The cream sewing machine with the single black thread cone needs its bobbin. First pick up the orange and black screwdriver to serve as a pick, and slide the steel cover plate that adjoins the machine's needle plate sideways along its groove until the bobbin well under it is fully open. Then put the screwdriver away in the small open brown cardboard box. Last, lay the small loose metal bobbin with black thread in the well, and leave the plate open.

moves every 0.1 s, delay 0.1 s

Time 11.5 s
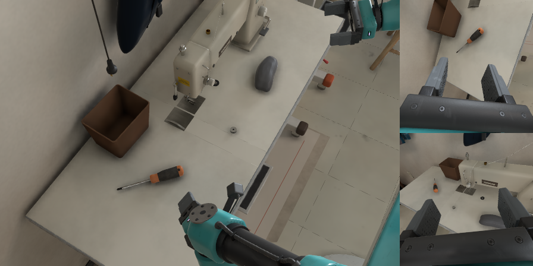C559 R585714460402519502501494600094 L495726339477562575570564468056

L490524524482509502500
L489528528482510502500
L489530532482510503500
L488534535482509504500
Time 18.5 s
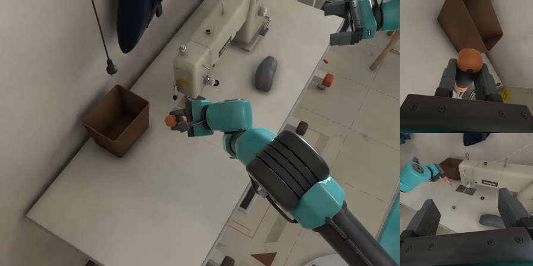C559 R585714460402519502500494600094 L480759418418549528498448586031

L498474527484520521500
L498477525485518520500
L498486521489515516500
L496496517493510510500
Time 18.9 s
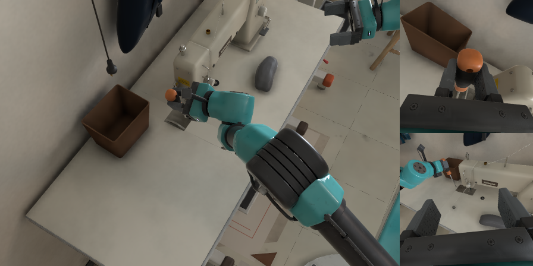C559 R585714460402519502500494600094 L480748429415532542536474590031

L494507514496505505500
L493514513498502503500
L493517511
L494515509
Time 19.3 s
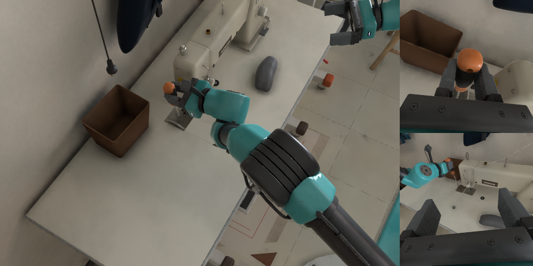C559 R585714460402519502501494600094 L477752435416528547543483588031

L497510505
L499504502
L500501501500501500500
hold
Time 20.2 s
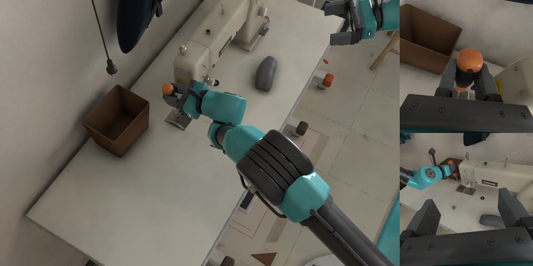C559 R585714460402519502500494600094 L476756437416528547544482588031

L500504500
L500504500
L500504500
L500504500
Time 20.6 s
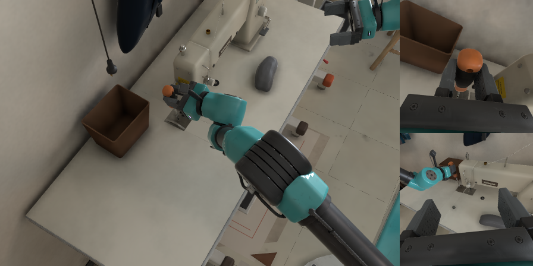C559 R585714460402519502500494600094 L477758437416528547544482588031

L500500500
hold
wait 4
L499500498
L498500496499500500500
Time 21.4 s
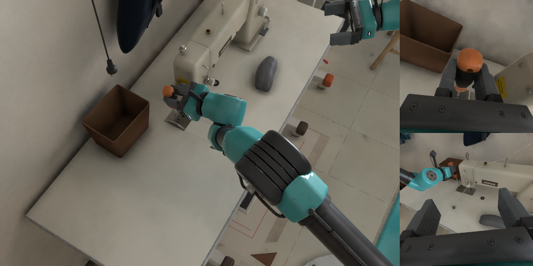C559 R585714460402519502500494600094 L477758437416528547544482588031

L497499495
L496499494
L494499491499500501500
L493500489
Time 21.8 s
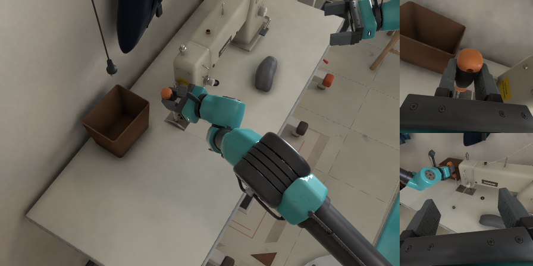C559 R585714460402519502500494600094 L475758435416528547544483588031

L493500489499500501500
L493500489
L493499488498500501500
L493499487
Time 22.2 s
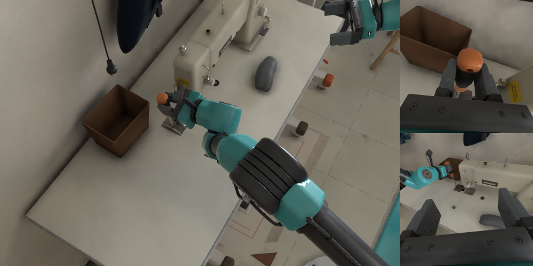C559 R585714460402519502500494600094 L472758430416528547544485588031

L494499489498500501500
L494500490
L495500492
L496500494
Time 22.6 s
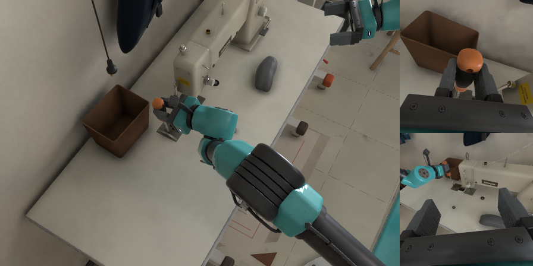C559 R585714460402519502500494600094 L469758426416528547545487588031

L498500498499500501500
hold
L500500500
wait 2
L499500498
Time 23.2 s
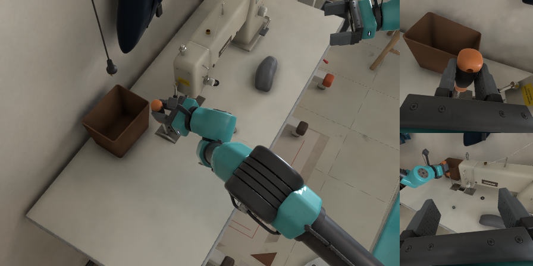C559 R585714460402519502500494600094 L469758425416528546545487589031

L498500496
L498500496
L498500496
L497500496
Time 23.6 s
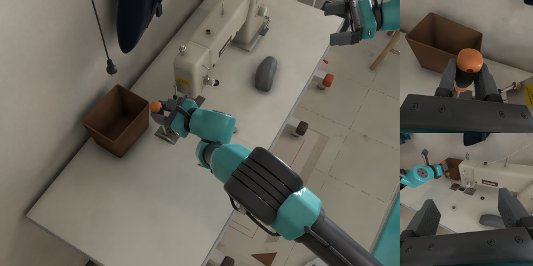C559 R585714460402519502500494600094 L468758423416528546545487589031

L497499496
L498499496
L497500495
L500500500500500500500
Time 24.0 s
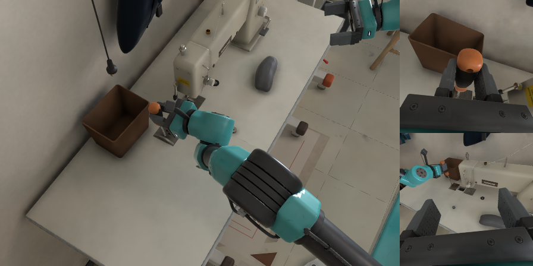C559 R585714460402519502500494600094 L467757422416528547545486588031

L500500501498499501500
hold
hold
hold
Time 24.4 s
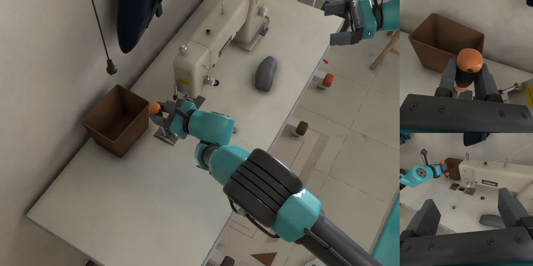C559 R585714460402519501500494600094 L467758422416528546544486589031

hold
L500498500
L500492500498500501500
L500485500
L496479498500500498500
L491475495501500494500
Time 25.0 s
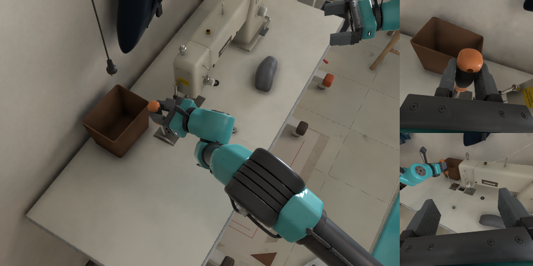C559 R585714460402519501500494600094 L467754422416528546544488589031

L480471488503499490500
L472471482504498486500
L468471478504499484500
L467469478504499484500
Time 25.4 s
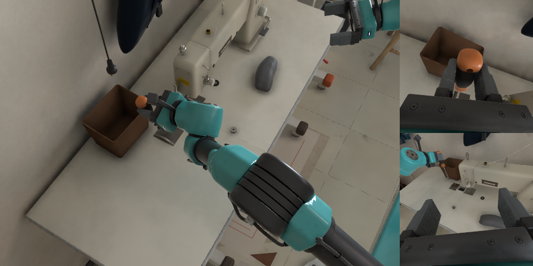C559 R585714460402519502500494600094 L459743417420538546541479589031

L468470478505499484500
L471472479504499485500
L476477484503499488500
L481484490503499492500
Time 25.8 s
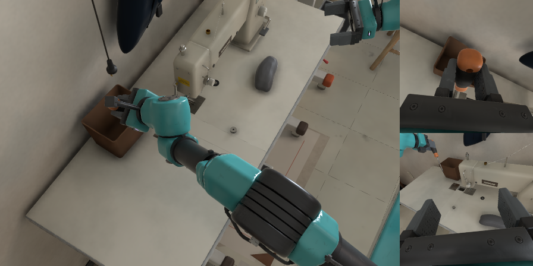C559 R585714460402519502500494600094 L446730408430553548533465587031

L483489493502499494500
L484489493502499494500
L485492496502500495500
L483496500503500497500
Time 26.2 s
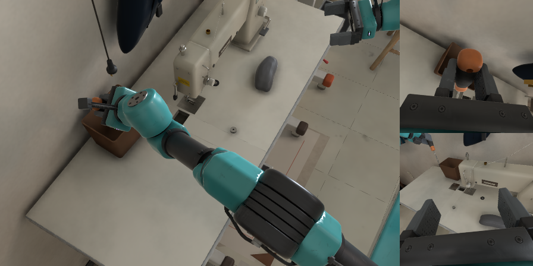C559 R585714460402519502500494600094 L438724405437559550528458586031

L481500504503501498500
L480501504503501498500
L478503508503501499500
L475508513504502500500
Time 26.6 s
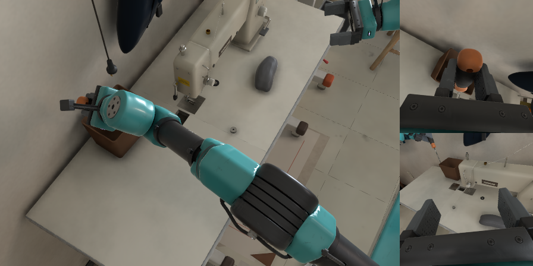C559 R585714460402519502501494600094 L430724405440559554528453584031

L474513516504503501500
L476512515504503502500
L480510513503502502500
L489505507
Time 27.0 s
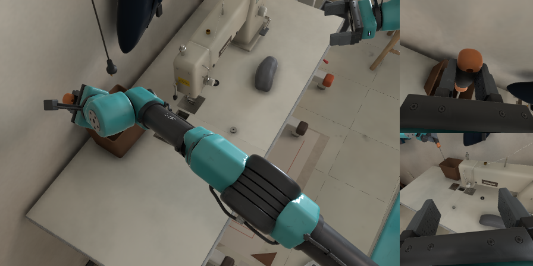C559 R585714460402519502501494600094 L420728412442555560532448579031

hold
hold
L500501500501500500500
hold
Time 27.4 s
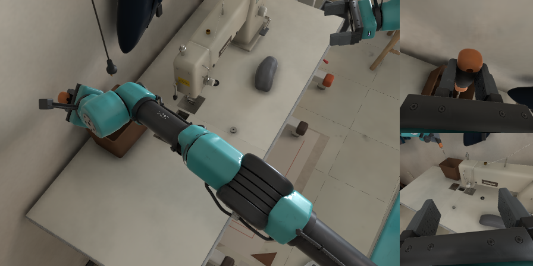C559 R585714460402519502500494600094 L417729414442554561533447578031

hold
L502506503
L504513506499501500500
L506521510498501499500
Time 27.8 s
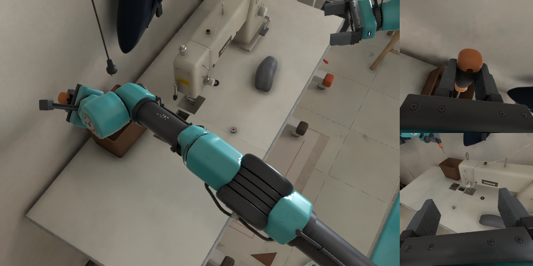C559 R585714460402519502500494600094 L417730414442554561533447578031

L508526513498501499500
L510532516497501499500
L510535517497500499500
L511537518497501499500
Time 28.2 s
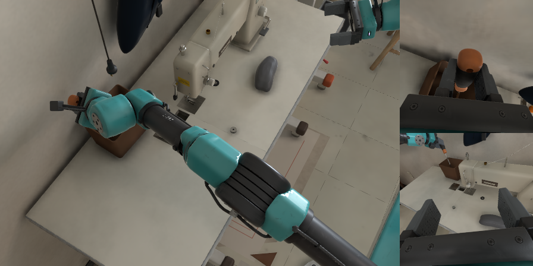C559 R585714460402519502500494600094 L420741419443557560533449579031

L511536517498501499500
L510532516498501499500
L508529514498501499500
L506521511498500499500
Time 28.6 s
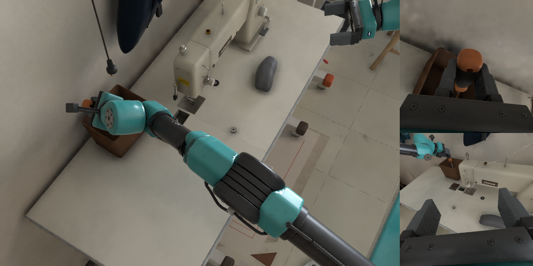C559 R585714460402519502500494600094 L425756426445560558533452581031

L505516507
L505512506499500499500
L503512505
L502506503
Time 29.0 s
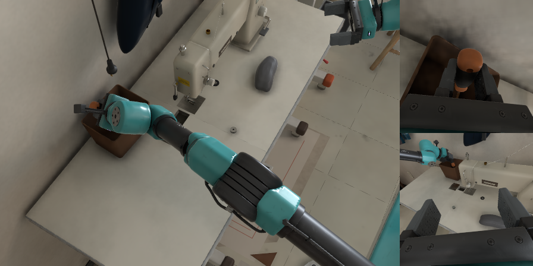C559 R585714460402519502500494600094 L427764430446562556533454582031

hold
L501499500
hold
L500500500
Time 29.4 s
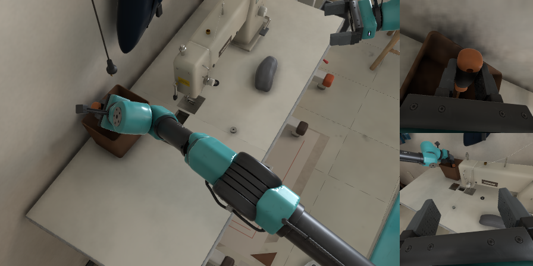C559 R585714460402519502500494600094 L428766431446562556533454582031

L500500500500501500517
hold
L500500500
hold
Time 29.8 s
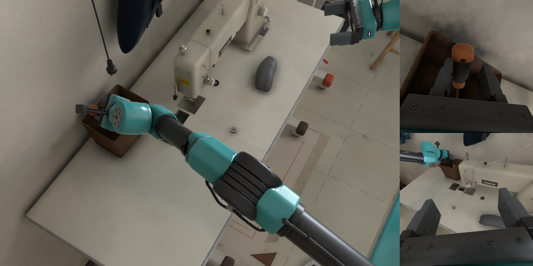C559 R585714460402519502500494600094 L428766431446562557534454582045

hold
hold
R494506498498500498460 L503494498
R488513495496501496460 L506486495
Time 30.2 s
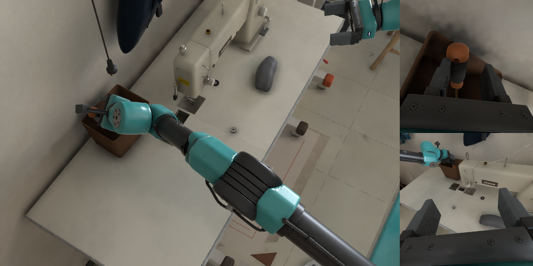C559 R584715460402519502501495600094 L428766431446562557533454582048

R481520493494501494460 L508477491
R476526491493502492460 L512472487
R470531488492502490466 L516469481498501501500
R468534486492503489500 L519472475496503502500
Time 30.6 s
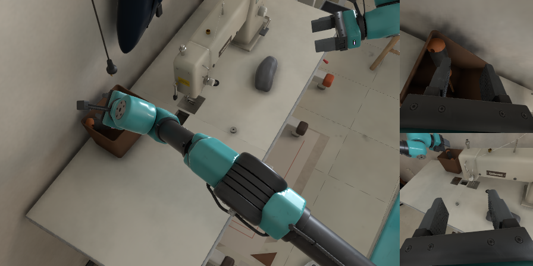C559 R575724457404529501503504600061 L432755426446562556534454582048

R467536486492504488500 L522477469495504503500
R468536485493504487500 L525483464493505504500
R467537484494504486500 L527486461492507504500
R466539484495505485500 L527487459491508504500
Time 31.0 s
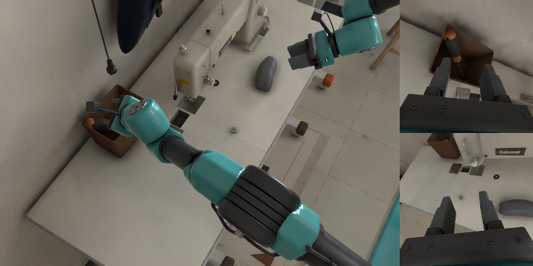C559 R561740451411546502510515598040 L442745413445564554541464584048

R465539483496506485500 L524488461491507504500
R465539483498506484500 L521490467492506504500
R466537486499506485500 L516493475494504503500
R467535489500507486500 L512495482496503502500
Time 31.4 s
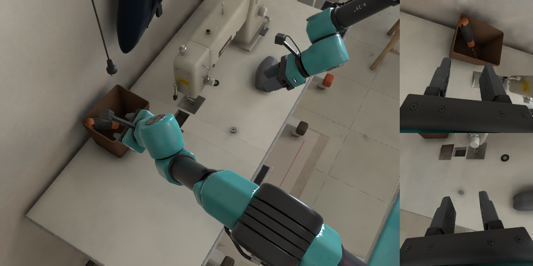C559 R545757444425565506522516596040 L451740397446567551551478583048

R470532490501507487500 L507497490
R473529489502506488500 L502499495499501500500
R476526489502506489500
R478523488502506490500
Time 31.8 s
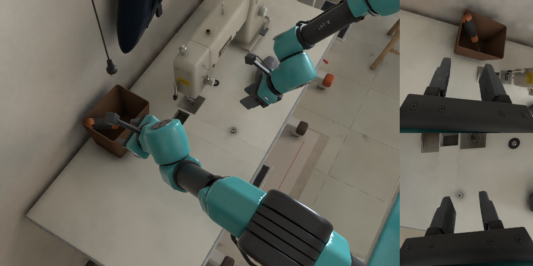C559 R532771440439578513534510594040 L454739393446567550553481583048

R480522486503505491500
R481522485503505491500
R485523488502504493500
R491527493501503496500
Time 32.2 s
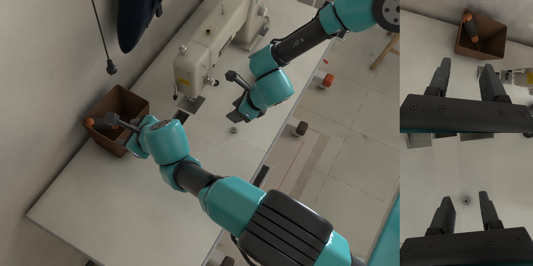C559 R524781434452585520542502591040 L454739393446567550553481583048

R496526498
R499521500
R500512500
hold
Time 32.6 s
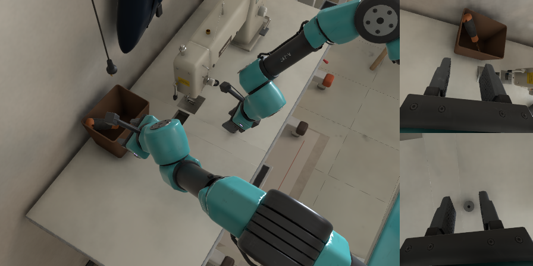C559 R522791433454586522543501590040 L454739393446567550553481583048

R500500500
hold
hold
R501501500
R501504500
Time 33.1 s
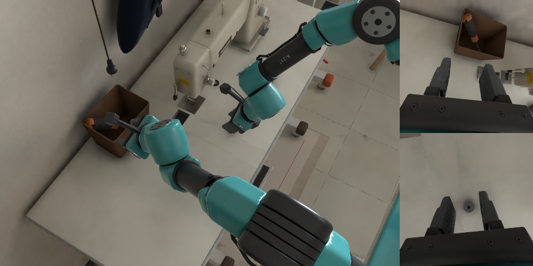C559 R522791433454586522543501590040 L454739393446567550553481583048

R500505499
R500505499
R500505499
R500506500
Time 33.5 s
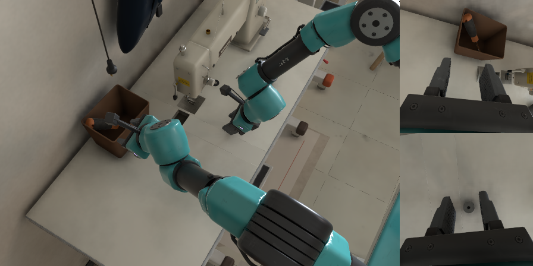C559 R522793433454586522543501590040 L454739393446567550553481583048

R500505500
R500505500
R500505499
R500505500
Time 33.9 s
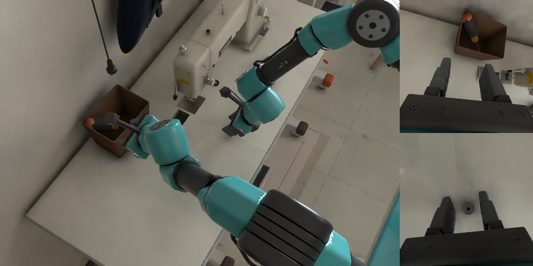C559 R522796432454586522543501590040 L454739393446567550553481583048

R500504500
R500504500
R500503500
hold
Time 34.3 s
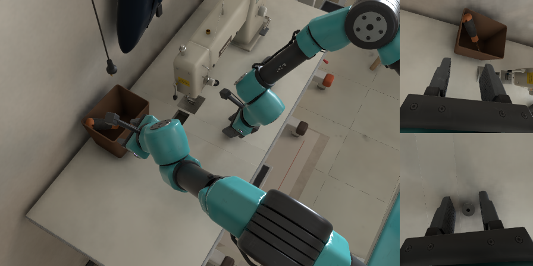C559 R522798432454586522543501590040 L454739393446567550553481583048

hold
R500500500501500500460
hold
hold
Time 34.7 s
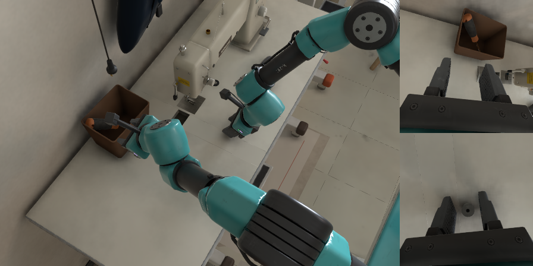C559 R522798432454586522543500590034 L454739393446567550553481583048

hold
hold
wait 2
R500495500
R500488500
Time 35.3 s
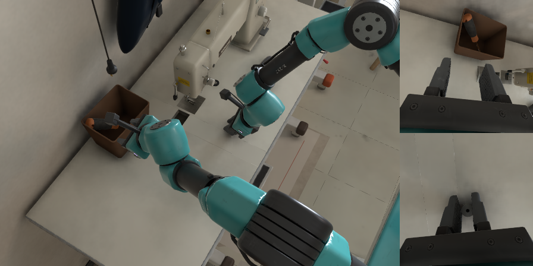C559 R522798432454586522543500590019 L454739393446567550553481583048

R494485501501501500500
R484486502503501500500
R470490503507502500500
R458494506511503501500
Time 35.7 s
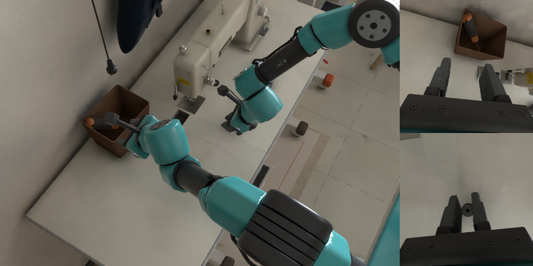C559 R519792433454585525544498590019 L454739393446567550553481583048

R451497507513504502500
R449497507513504502500
R454498506512504501500
R461499507510503501500
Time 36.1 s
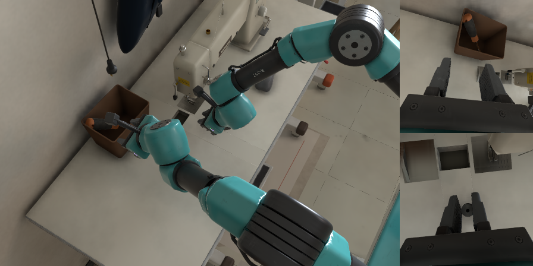C559 R499790436455579541549483586019 L454739393446567550553481583048

R468501509507502501500
R475504512504501501500
R481506512
R486506511
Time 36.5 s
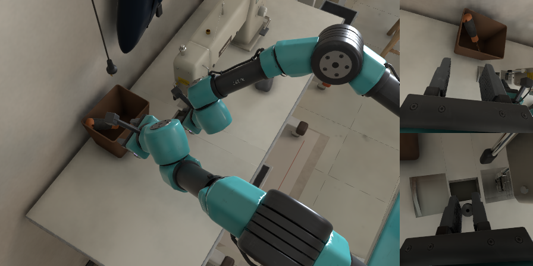C559 R485791440456574551552475582019 L454739393446567550553481583048

R492504507
R497502503
hold
hold
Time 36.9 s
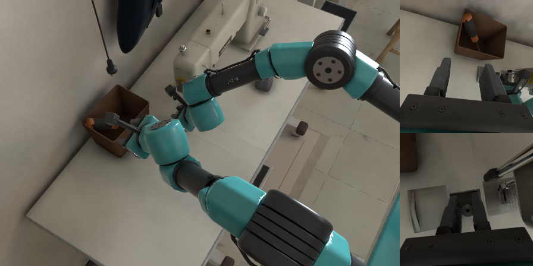C559 R481793443456574551552475582019 L454739393446567550553481583048

hold
R499501501
R498503502
R498504503
R498504502
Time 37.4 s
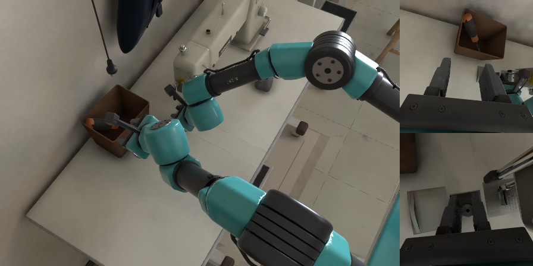C559 R481793443456574551552475582019 L454739393446567550553481583048

R498504502
R498505502
R499505503
R499504502
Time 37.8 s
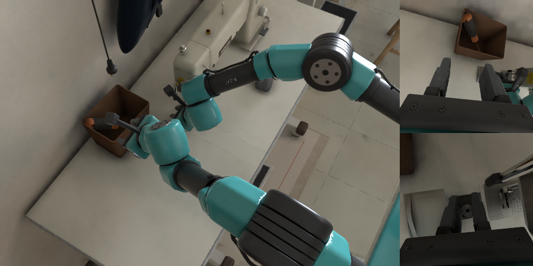C559 R480795444456574551552475582019 L454739393446567550553481583048

R499504502500499500500
R499505501
R499506501
R499506501
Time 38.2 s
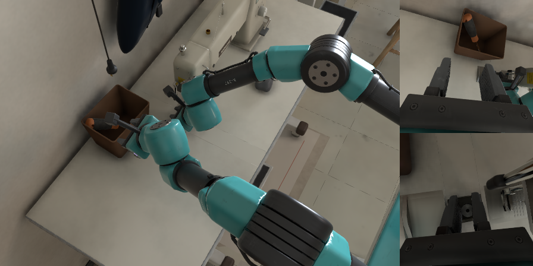C559 R480797445455574550551475582019 L454739393446567550553481583048

R500505501
R500504501
R500504501
R500503501
